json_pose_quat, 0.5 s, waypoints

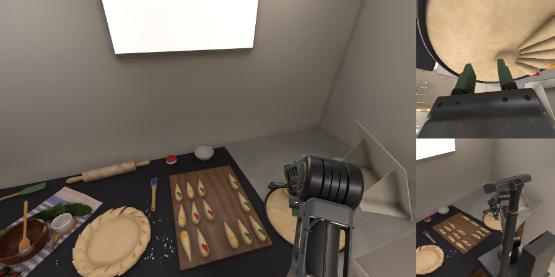R 489 -258 73, -13 -23 -96, 87 -49 0, 44. Base. Camera 29 158 739, 84 -8 -54, -9 -100 0
{"arm": {"position": [0.489, -0.258, 0.073], "rotation": [0.065, 0.855, 0.501, -0.116], "gripper": 0.044}, "base": [0.000, 0.000, 0.000]}

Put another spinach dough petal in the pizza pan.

{"arm": {"position": [0.441, -0.124, 0.070], "rotation": [0.026, 0.971, 0.199, -0.133]}}
